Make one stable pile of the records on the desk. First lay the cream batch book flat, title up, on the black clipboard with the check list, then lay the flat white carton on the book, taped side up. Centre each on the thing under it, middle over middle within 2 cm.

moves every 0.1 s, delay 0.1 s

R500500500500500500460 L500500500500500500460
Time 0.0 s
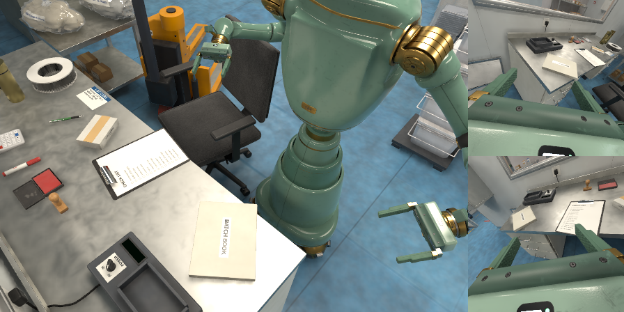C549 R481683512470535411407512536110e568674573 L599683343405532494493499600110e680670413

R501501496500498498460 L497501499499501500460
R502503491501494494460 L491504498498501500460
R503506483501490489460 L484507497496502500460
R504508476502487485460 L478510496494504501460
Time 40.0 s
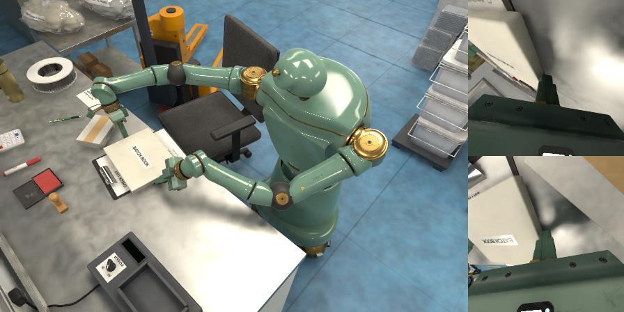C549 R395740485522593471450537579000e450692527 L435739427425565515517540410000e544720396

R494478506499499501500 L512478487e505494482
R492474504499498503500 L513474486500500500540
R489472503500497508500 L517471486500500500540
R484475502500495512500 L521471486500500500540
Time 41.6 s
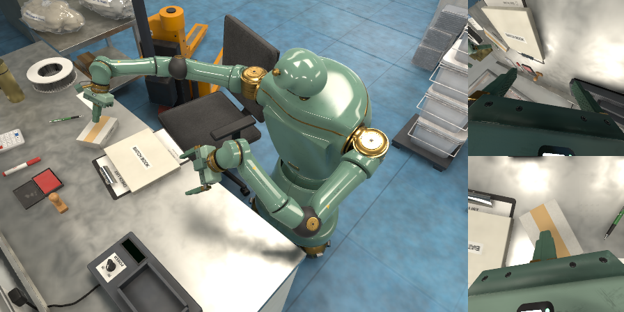C549 R366725493470587461415494552000e452689533 L465706409425564513519540411110e557712370

R501501501501497502500
R501503502502493504500
R502505502503488506500
R502506503505485507500
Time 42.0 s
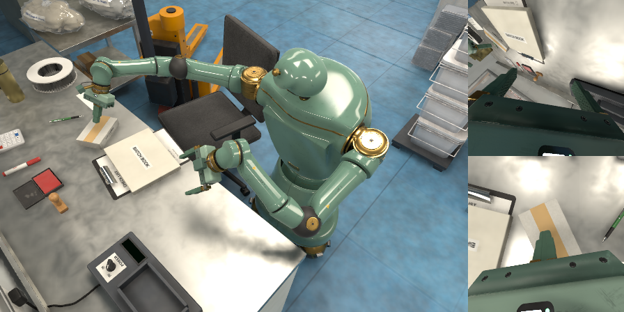C549 R366726494469586460410487542000e452690534 L465706409425564513519540411110e557712370

R502507503506484507500
R502507503505484507500
R502507503505485507500
R502507503505486507500
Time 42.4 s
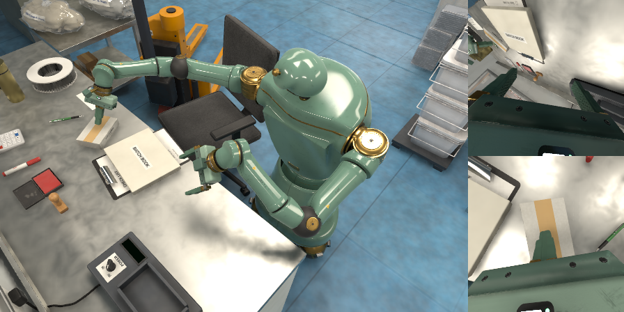C549 R367730495469586460405474519000e453691536 L465706409425564513519540411110e557712370

R502509502503490505500
R502510502502494503500
R501510501
R501509501
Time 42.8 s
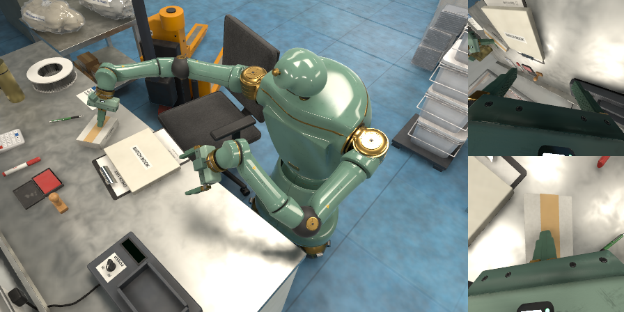C549 R367734496468586460405469507000e454693538 L465706409425564513519540411110e557712370

R505507503
R510508506
R517509511
R523509515
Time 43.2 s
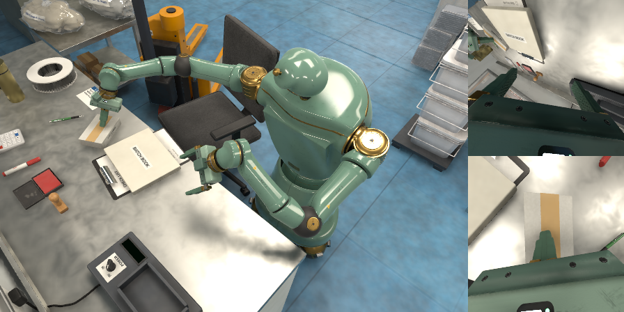C549 R370734497467585460406468508000e455693541 L465706409425564513519540411110e557712370

R523509516
R519507514
R513502509 L500500500
R507495505501500497500
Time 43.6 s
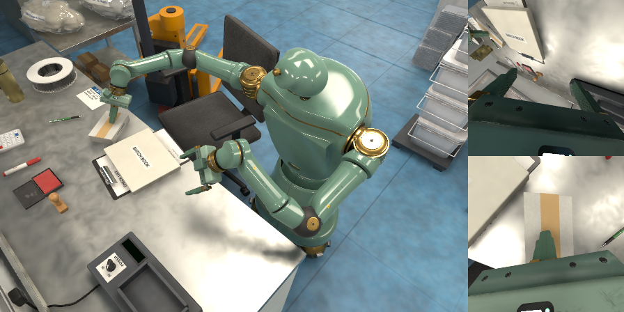C549 R378734502467586460406468508000e462691553 L465707409425564513519540411110e557712370

R502487503498501495500
R499482502494504492500
R497488502489507488500 L501499501
R495496502486509484540
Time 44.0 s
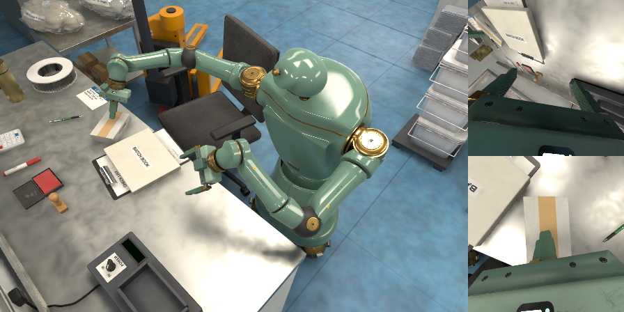C549 R378729504475585454403480515000e460691550 L465706409425564513519540411110e557712370

R495500502487508485540
R497500501490506489540
R499500501495504494540
R500499501499502498540
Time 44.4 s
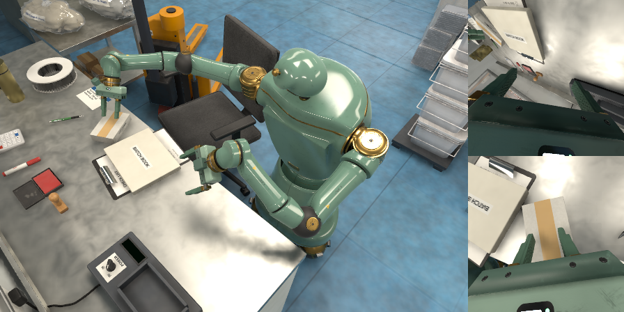C549 R377729504484581443403499526062e457692545 L465706409425564513519540411110e557712370

R500499500500500500534
hold
R501500500
hold
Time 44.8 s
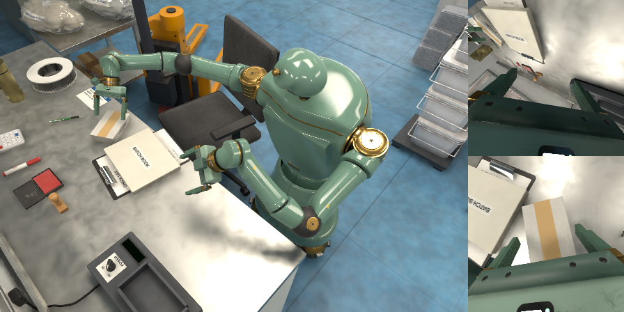C549 R377729504485580443403500526110e457692544 L465706409425564513519540411110e557712370

hold
hold
R499502499
R499506497
R499511495
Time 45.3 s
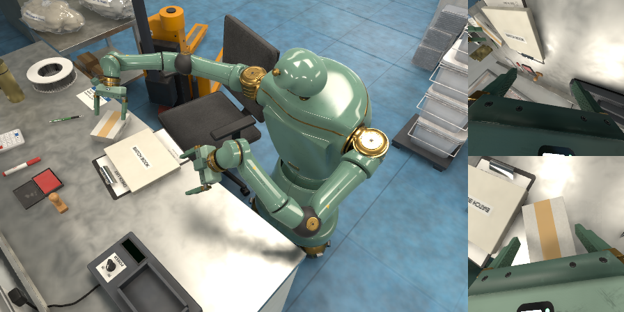C549 R376730504485580443403500526110e456692543 L465706409425564513519540411110e557712370

R498513494 L500499500
R498515494
R499516494
R499515495e499501497
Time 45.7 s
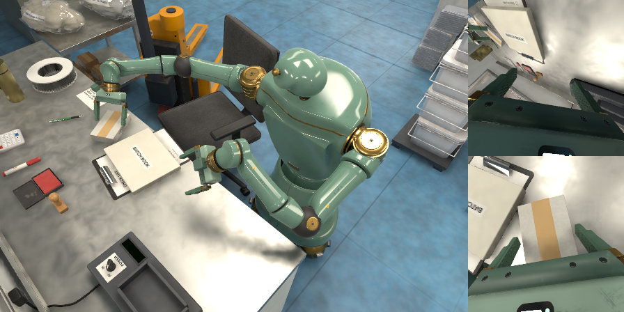C549 R375736501485580443403500526110e455695541 L465706409425564513519540411110e557712370

R499513496
R500508497
R501505499
hold
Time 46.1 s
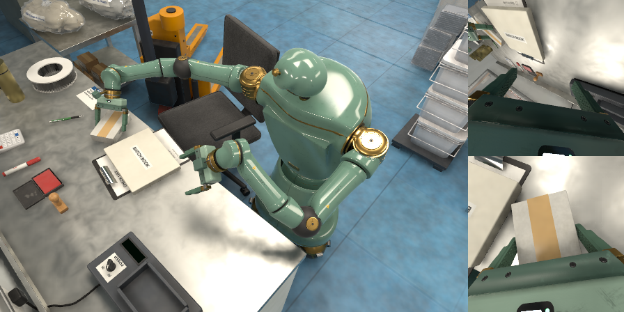C549 R375741499485581443403500526110e455695541 L465706409425564513519540411110e557712370

hold
R500499500501500500460
R500499500501500500460
R501499500500500500460
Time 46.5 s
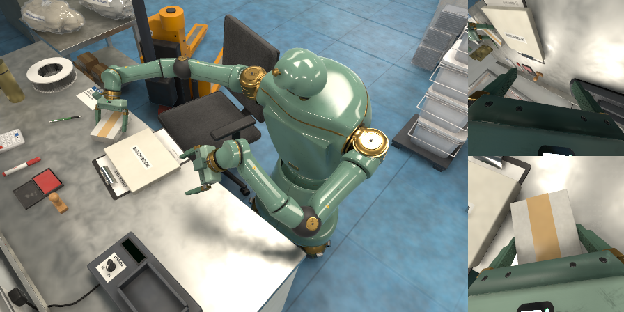C549 R375742499485581443403500526110e455695540 L465706409425564513519540411110e557712370

hold
hold
R500500500500500500460
R500500500500500500490
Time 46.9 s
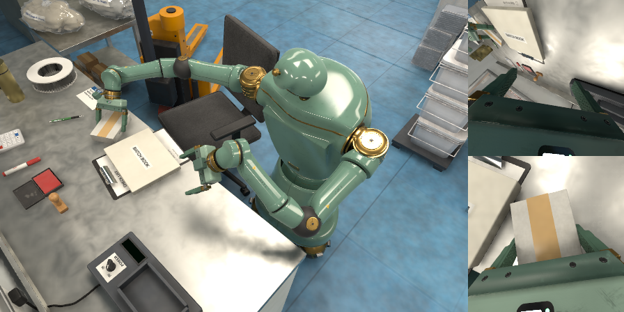C549 R375742499485581443403500526104e455695541 L465706409425564513519540411110e557712370

R500500500500500500490
R500500500500500500490
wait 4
R500488500
R500477500
R501470500
R501470501 L502499500
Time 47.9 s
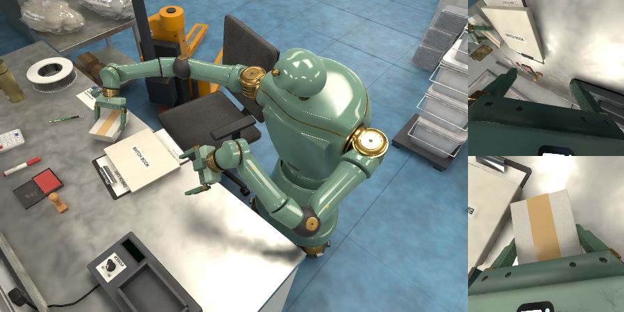C549 R375736499485581444403500526105e455693540 L465706409425565513519540411110e557712370

R501481501
R501492500
hold
hold
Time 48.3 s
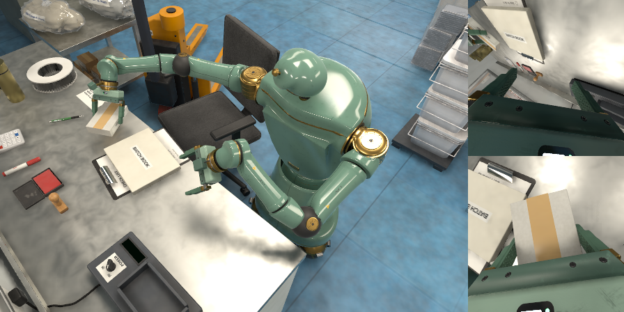C549 R375730499485581443403500526105e455692540 L465707409425564513519540411110e557712370

hold
hold
R501498500
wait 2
R508498492500504501500
R517498483500508501500
R526497475500511500500
R532497468499514499500
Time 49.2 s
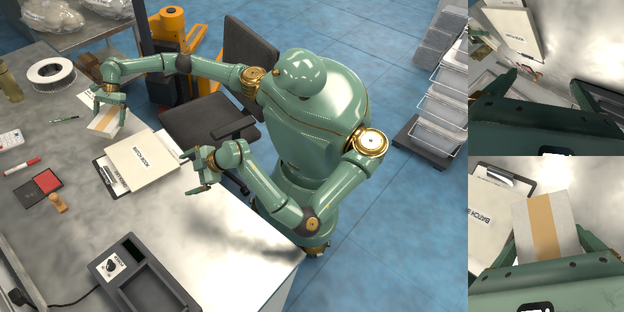C549 R378730495480581445405499532105e458692546 L465707409425565513519540411110e557712370

R536497463499516500500
R538496461499517500500
R539496460499517500500
R537497460499517500500
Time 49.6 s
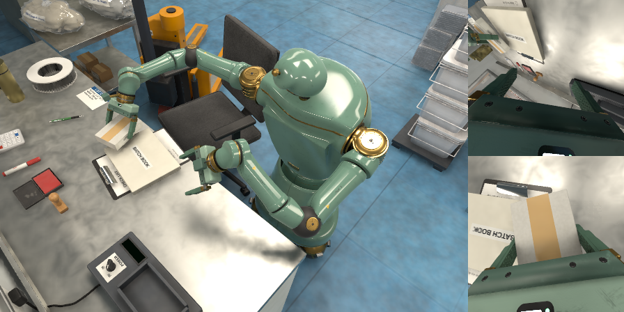C549 R392730480468581451416499554105e463690554 L465707409425565513519540411110e557712370

R536498461499516499500
R535499463499515499500
R530502469500513500500
R523506476500511500500
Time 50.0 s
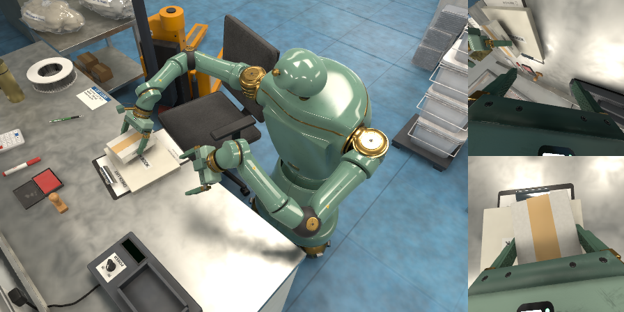C549 R408730461455581461434500575105e459693548 L465707409425565513519540411110e557712370

R514509486
R507511494500502500500
R503508498500501500500
R501504500
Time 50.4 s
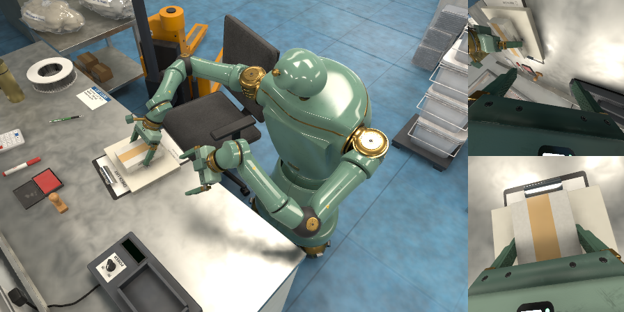C549 R413735455452581465441500580105e457695544 L465707409425565513519540411110e557712370

R501501501
hold
hold
R501498500500500500500
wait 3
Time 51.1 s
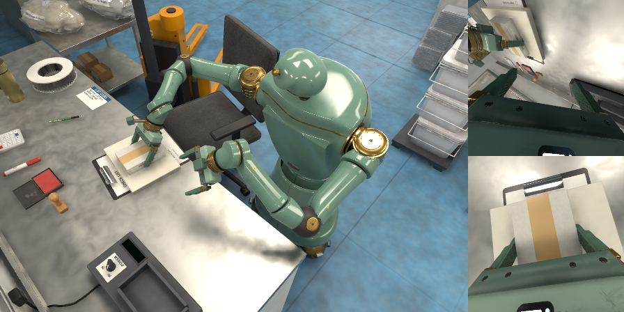C549 R413735455452581465441500580105e457695544 L465707409425564513519540411110e557712370

R500499501500500500514
hold
hold
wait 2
R502497501
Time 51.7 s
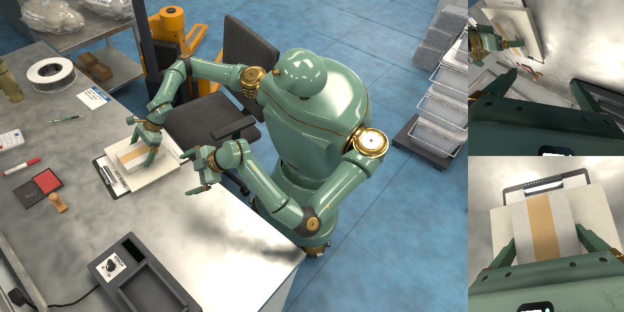C549 R413735455452581465441500580110e457695544 L465707409425564513519540411110e557712370

R504492503500501500500
R506481505
R508470508
R510463512
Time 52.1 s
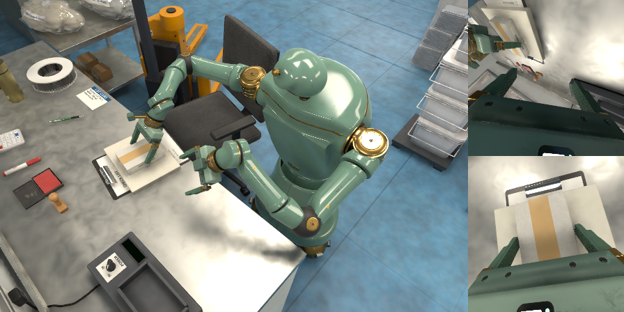C549 R415729456452581465441500581110e457694545 L465707409425564513519540411110e557712370

R512460517
R513456522
R512458524501500500500
R510465521
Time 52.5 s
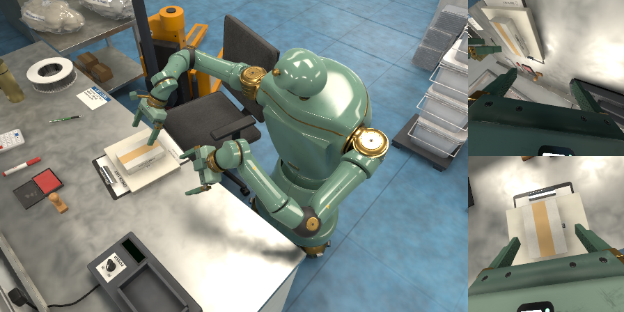C549 R421709466452580465441500581110e462688552 L465706409425564513519540411110e557712370

R507475515
R504488507
R501496502
hold
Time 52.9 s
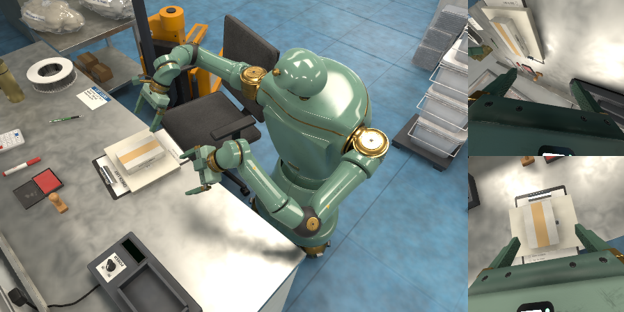C549 R423703470452581465441500581110e463687553 L465707409425564513519540411110e557712370

hold
hold
hold
R500500501
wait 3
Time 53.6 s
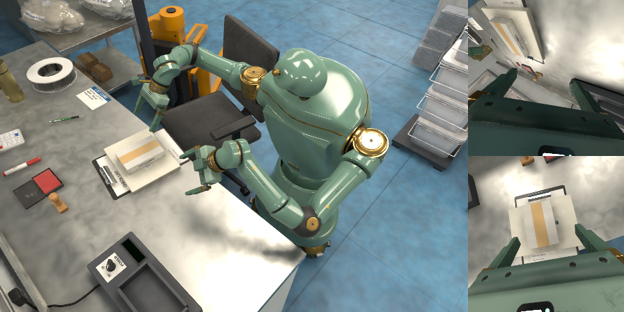C549 R423703470452581466441500581110e463687553 L465707409425564513519540411110e557712370

hold
hold
hold
hold
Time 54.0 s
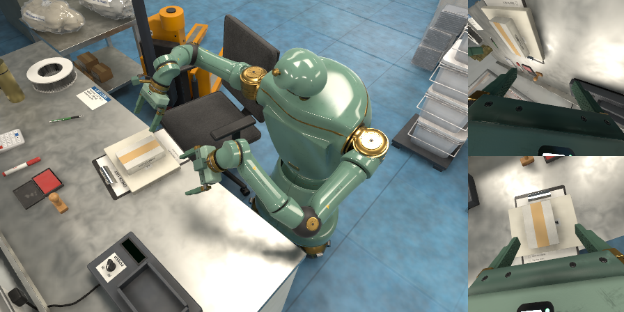C549 R423703470452581466441500581110e463687553 L465707409425564513519540411110e557712370

hold
hold
hold
hold
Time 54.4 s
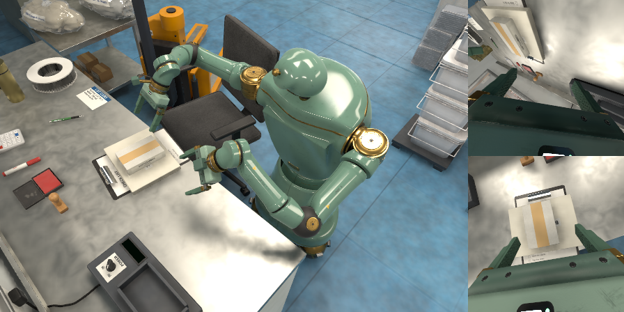C549 R423703470452581466441500581110e463687553 L465707409425564513519540411110e557712370

done
